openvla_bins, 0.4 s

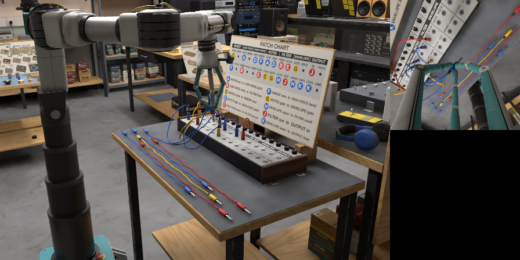R 60 -83 1376, 9 92 38, -81 29 -51, 9, tips 0 -13 199, 6 3 199, -11 6 200. Base. Camera 607, -2 -94 -34

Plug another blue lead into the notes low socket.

151 103 177 184 141 142 0 128 129 128 128 128 128 130 127 127 128 128 128
